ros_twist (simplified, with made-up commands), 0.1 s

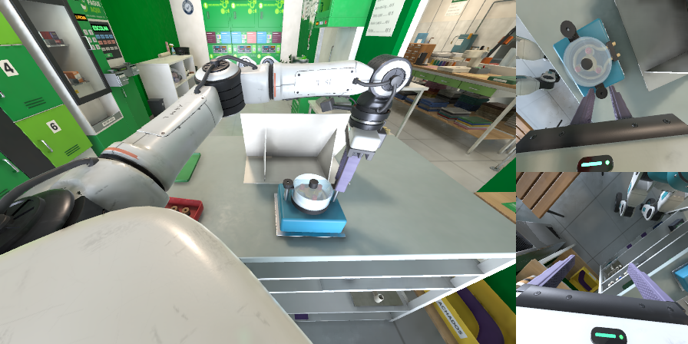R 397 -333 1138, 0 0 -100, 0 100 0, 128. L 533 173 1006, 0 0 -100, 88 48 0, 36. Base. Head 48 39. Camera 127 64 1324, 52 58 -63, 74 -67 0

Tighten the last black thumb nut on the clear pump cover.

right_twist: {linear: {x: 0.000, y: 0.000, z: 0.000}, angular: {x: 0.00, y: 0.00, z: 0.00}}
right_gripper: {position: 0.128}
left_twist: {linear: {x: 0.000, y: 0.000, z: 0.000}, angular: {x: 0.00, y: 0.00, z: -0.38}}
left_gripper: {position: 0.017}
cmd_vel: {linear: {x: 0.000, y: 0.000}, angular: {z: 0.00}}
head: {pan: 0.00, tilt: 0.00}
